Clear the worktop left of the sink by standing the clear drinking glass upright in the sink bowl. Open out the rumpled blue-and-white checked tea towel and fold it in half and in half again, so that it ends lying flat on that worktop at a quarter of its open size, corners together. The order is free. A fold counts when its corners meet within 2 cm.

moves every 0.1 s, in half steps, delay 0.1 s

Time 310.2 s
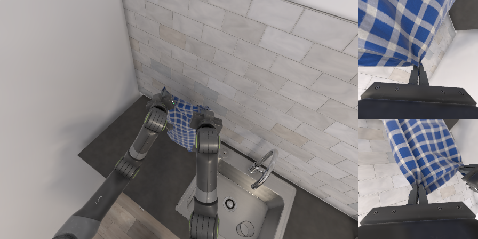C556 R537650367509544590403483518004e534676263 L494657395509532594410544494003e456700320

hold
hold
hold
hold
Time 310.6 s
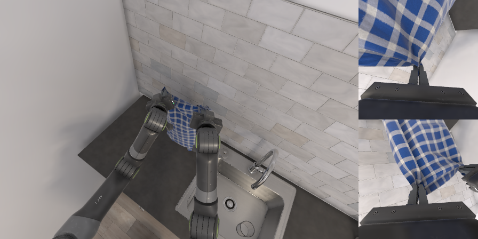C556 R537650367509544590403483518004e534676263 L494657395509532594410544494003e456700320

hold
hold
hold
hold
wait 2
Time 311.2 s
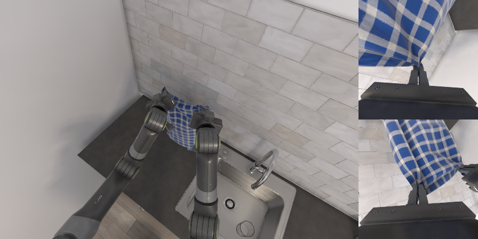C556 R537650367509544590403483518004e534676263 L494657395509532594410544494003e456700320

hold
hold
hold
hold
R509518505 L502520508
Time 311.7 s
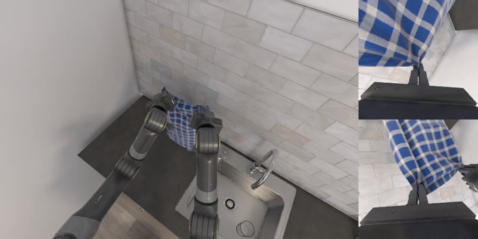C556 R537650367509544590403483518004e534676263 L494657395509532594410544494003e456700320

R513536513 L507538519
R515546517 L509546522
R512544512 L506546517
R501542493499500503500 L495544498
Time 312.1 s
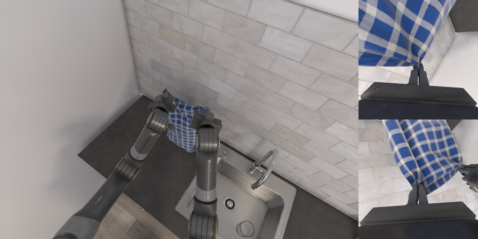C556 R539657371509544590403483518004e533678263 L495664399509533594410544493003e456703319

R489538474498498505500 L483542479
R481534462498498505500 L477536467
R478530455496496506500 L472532460
R476526452495492507500 L470528457497498504500
